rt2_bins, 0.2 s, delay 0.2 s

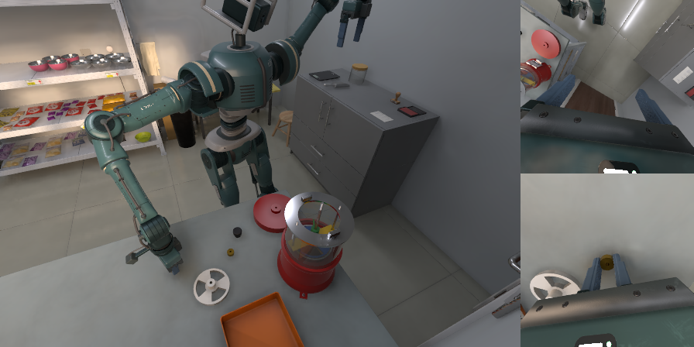R 299 -569 25, 1 0 -100, -100 2 -1, 22. L 317 270 568, 0 0 -100, 0 100 0, 110. Base. Camera 763 -653 775, -52 54 -66, 72 70 1

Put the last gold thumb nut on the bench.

0 128 128 127 128 128 128 169 128 128 128 128 128 128 0 128 128 128
